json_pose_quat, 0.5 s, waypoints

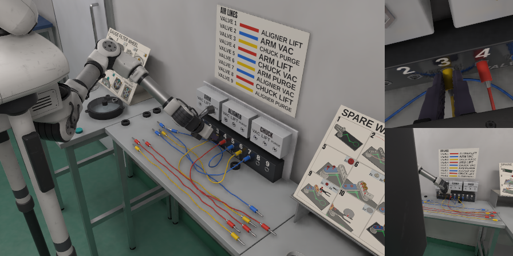R 817 -126 54, 70 -7 -71, -9 -100 0, 12. Camera -101 -963 917, 57 60 -55, 72 -69 -1
{"arm": {"position": [0.817, -0.126, 0.054], "rotation": [0.017, 0.924, -0.044, 0.381], "gripper": 0.012}}

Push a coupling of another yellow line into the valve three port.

{"arm": {"position": [0.819, -0.126, 0.053], "rotation": [0.014, 0.923, -0.044, 0.382], "gripper": 0.000}}
